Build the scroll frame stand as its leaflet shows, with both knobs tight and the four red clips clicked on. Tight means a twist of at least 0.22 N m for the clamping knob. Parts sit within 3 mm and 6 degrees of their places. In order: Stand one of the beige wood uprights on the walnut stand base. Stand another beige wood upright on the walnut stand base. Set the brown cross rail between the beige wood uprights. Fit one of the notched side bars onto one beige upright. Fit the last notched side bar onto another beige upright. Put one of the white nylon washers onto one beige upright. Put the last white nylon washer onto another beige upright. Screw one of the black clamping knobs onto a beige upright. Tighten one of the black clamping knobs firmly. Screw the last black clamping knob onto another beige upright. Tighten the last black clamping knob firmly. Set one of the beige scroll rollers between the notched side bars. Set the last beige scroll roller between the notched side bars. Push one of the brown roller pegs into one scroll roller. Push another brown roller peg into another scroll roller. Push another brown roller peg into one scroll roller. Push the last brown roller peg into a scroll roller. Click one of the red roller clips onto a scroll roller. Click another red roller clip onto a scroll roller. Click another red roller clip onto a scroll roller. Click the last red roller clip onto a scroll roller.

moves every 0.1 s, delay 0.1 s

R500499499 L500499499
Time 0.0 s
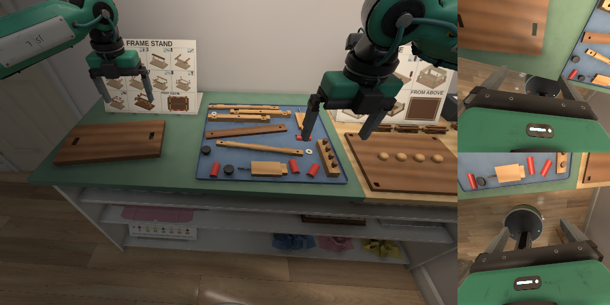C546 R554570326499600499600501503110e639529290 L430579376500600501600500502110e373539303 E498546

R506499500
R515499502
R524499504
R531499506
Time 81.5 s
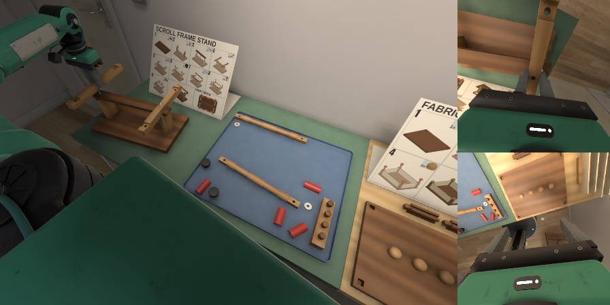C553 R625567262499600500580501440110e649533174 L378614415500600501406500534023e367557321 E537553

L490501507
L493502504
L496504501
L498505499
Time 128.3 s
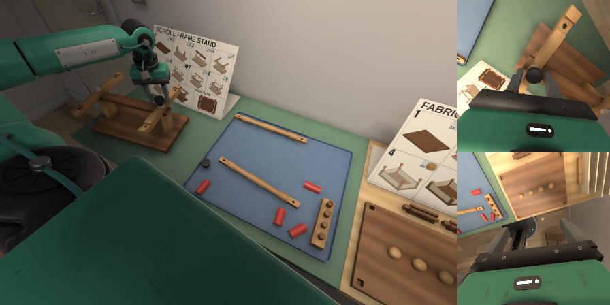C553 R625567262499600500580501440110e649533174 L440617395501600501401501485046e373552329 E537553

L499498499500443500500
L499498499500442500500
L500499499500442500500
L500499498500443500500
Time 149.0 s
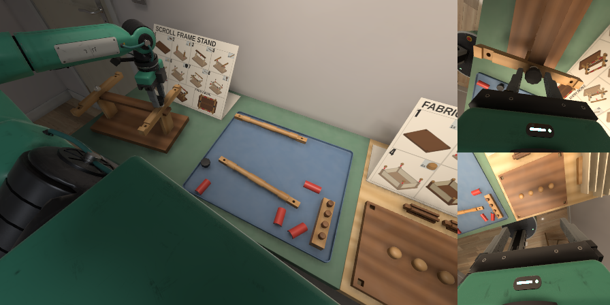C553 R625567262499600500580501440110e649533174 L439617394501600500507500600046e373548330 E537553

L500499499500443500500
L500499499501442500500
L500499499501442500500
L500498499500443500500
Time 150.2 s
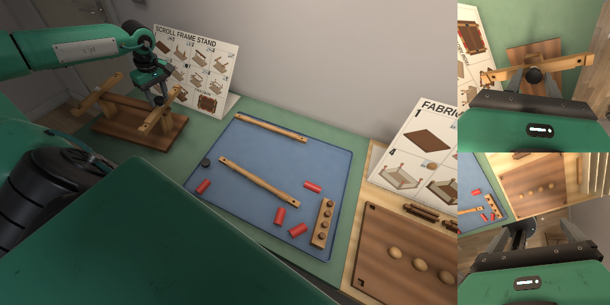C553 R625567262499600500580501440110e649533174 L439617394501600501442501419046e373547329 E537553

L499499499500443500500
L500499498500447500460
L500499498500467500460
L500498499500488500460
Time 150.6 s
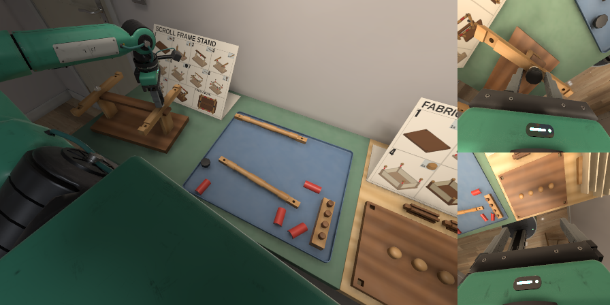C553 R625567262499600500580501440110e649533174 L439617394500600501522501402043e373547330 E537553

L500498499500498500490
L500498499500500500490
L500498499500500500490
hold
hold
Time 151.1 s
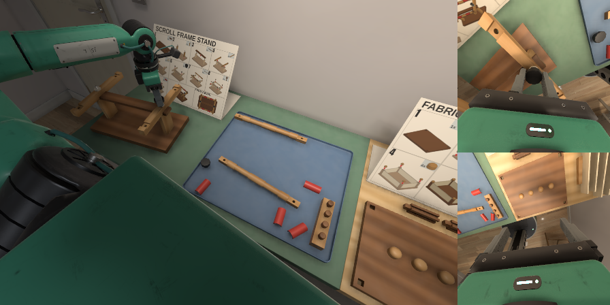C553 R625567262499600500580501440110e649533174 L439617394500600501532500405034e373548330 E537553

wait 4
L500498498
hold
hold
L500497498500512500500
L500497499500526500500
L500498499500537500500
L500498499500543500500
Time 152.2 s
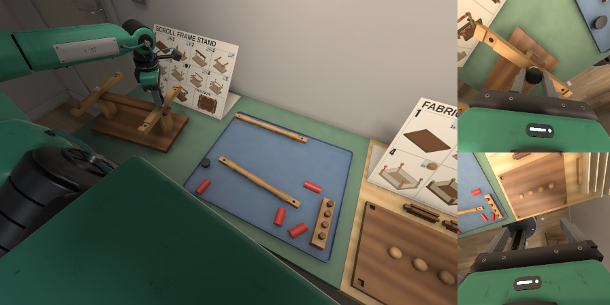C553 R625567262499600500580501440110e649533174 L439617394500600500507500400034e373547330 E537553

L500498498500546500500
L500498498500548500500
L500498498500548500500
L500498499500547500500
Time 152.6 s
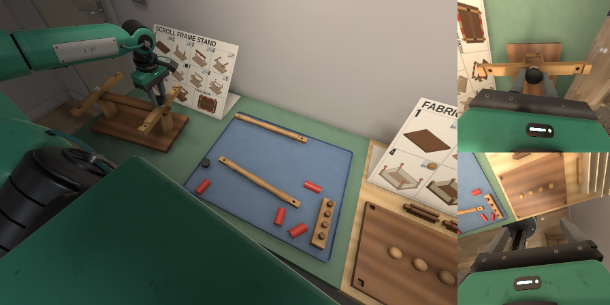C553 R625567262499600500580501440110e649533174 L440617394500600501441501419034e373547329 E537553

L500498499500548500500
L500498498500548500500
L500498498500547500500
L500498498500547500500e500505501
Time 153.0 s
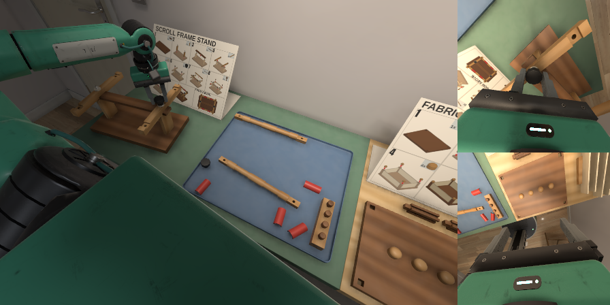C553 R625567262499600500580501440110e649533174 L440617394501600501402501478034e373547329 E537553

L500498499500548500500
L500498499500548500500
L500498499500548500500
L500498498500548500500
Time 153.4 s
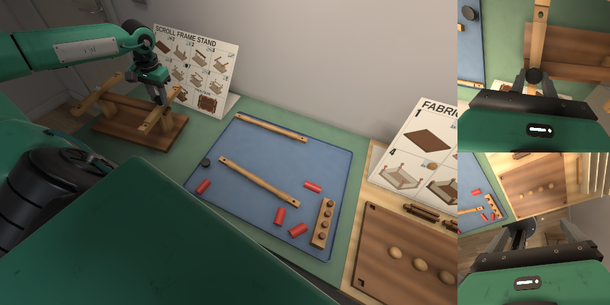C553 R625567262499600500580501440110e649533174 L440617394501600500412501548034e373548329 E537553

L500498498500547500500
L500498498500547500500
L500498498500548500500
L500498498500546500500
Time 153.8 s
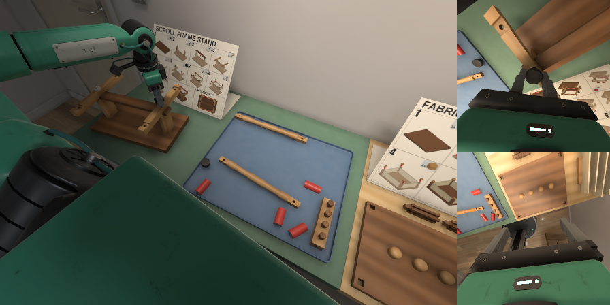C553 R625567262499600500580501440110e649533174 L440617394501600500465501594034e373547329 E537553

L501498498500535500500
L500498498500487500500
hold
hold
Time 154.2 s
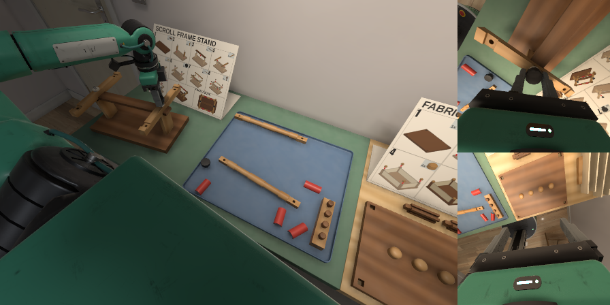C553 R625567262499600500580501440110e649533174 L440617394501600500481500598034e373547329 E537553

hold
hold
L500498499500504500500
L500498499500509500500
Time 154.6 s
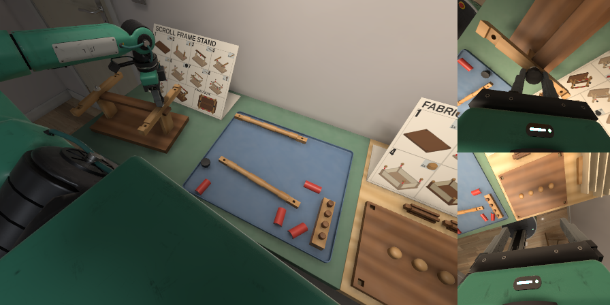C553 R625567262499600500580501440110e649533174 L439617394501600500480500598034e373547329 E537553

L500498499500514500500
L500498498500516500500
L500498498500517500500
L500498499500517500500
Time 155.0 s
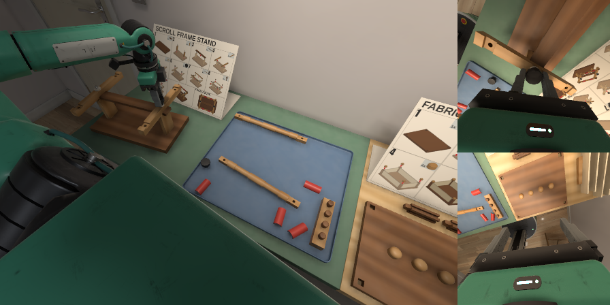C553 R625567262499600500580501440110e649533174 L439617394501600500499500600034e373547329 E537553

L500498499500512500500
hold
hold
L500497498500501500512
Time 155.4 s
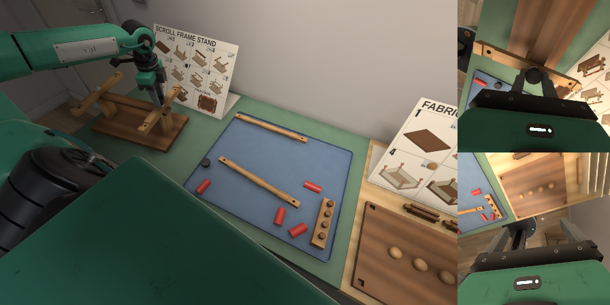C553 R625567262499600500580501440110e649533174 L439617394501600499512500599034e373548330 E537553

hold
hold
hold
hold
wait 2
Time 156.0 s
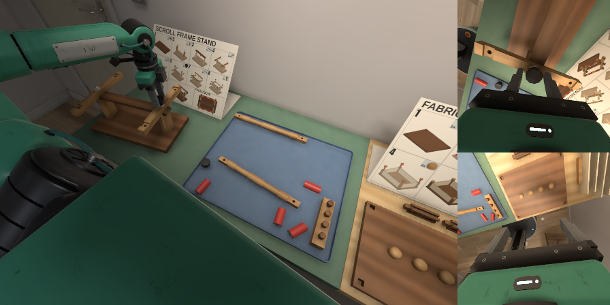C553 R625567262499600500580501440110e649533174 L439617394501600499513500599046e373547330 E537553

hold
hold
L499499499
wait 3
L500488499500499500500
L501476498500497500504
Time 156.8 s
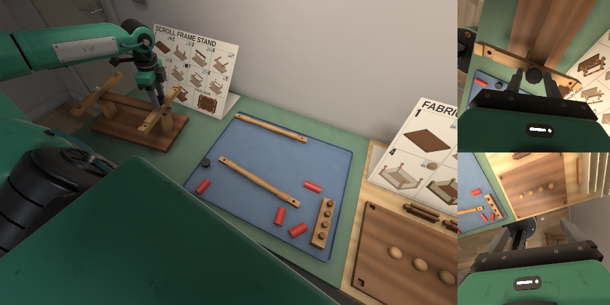C553 R625567262499600500580501440110e649533174 L439617394501600499512501599046e373547330 E537553

L505469494501488500500
L511471487501479500500
L523484475500474500500
L533499466500471500500
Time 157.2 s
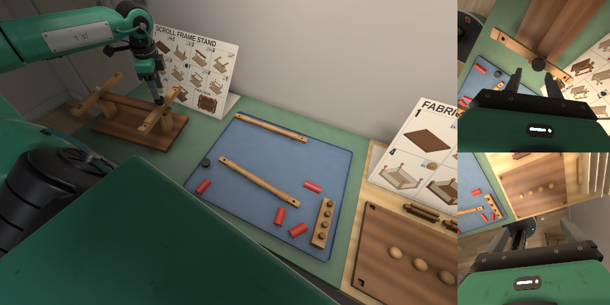C553 R625567262499600500580501440110e649533174 L443605391501600500490500599050e373545328 E537553

L537511462500470501500
L537517463500470500500
L535524464500470500500
L532530466500470500500
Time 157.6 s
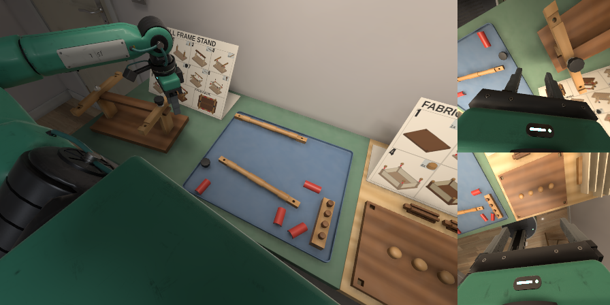C553 R625567262499600500580501440110e648533174 L459611375501600501448500585050e375552332 E537553

L529534469500470500500
L527537471500470500500
L526539472500470500500
L524539474500471500500
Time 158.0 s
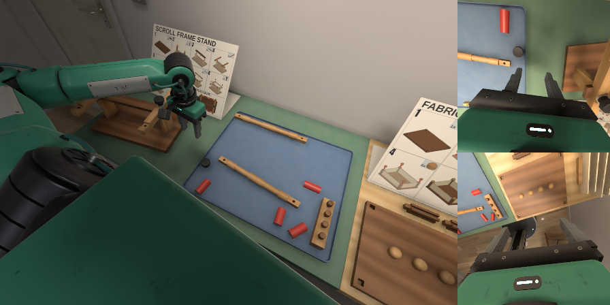C553 R625567262499600500580501440110e648533174 L471626362500600500416500554050e380567337 E537553

L520537478500475500500
L515534483501480500500
L508528490501486500500
L503521495500491500500e504510500
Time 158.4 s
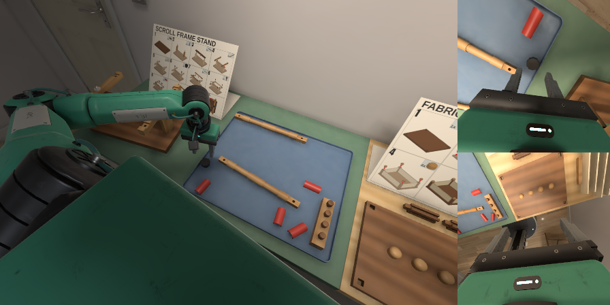C553 R625567262499600500580501440110e648533174 L479642354500600500402500522050e387583338 E537553

L500510499
hold
L500499499
hold
